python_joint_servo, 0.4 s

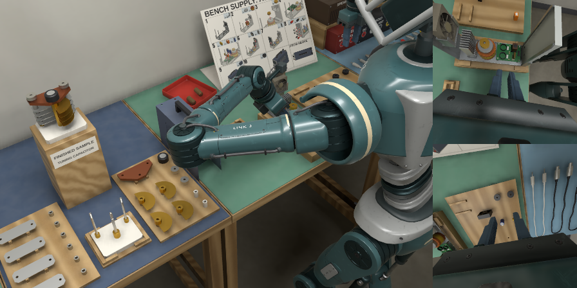R joints 89 58 -86 91 -90 92 -147, 494 -333 157, 0 0 -100, 0 -100 0, 35. L joints 75 57 -83 126 97 -59 -33, 348 89 131, -5 -56 -82, -99 11 -1, 14. Torso joints 453. Base. Camera -458 839 1001, 63 -40 -67, -57 -82 -4
right.servo_j([1.550, 1.009, -1.509, 1.586, -1.577, 1.613, -2.561])
right.gripper.move(0.035)
left.servo_j([1.301, 0.992, -1.453, 2.195, 1.684, -1.037, -0.570])
left.gripper.move(0.014)
torso.move(0.453)
base.move(0.000, 0.000, 0.000)

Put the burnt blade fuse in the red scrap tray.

right.servo_j([1.551, 1.009, -1.509, 1.588, -1.577, 1.613, -2.560])
left.servo_j([1.173, 0.983, -1.496, 2.273, 1.501, -0.832, -0.403])
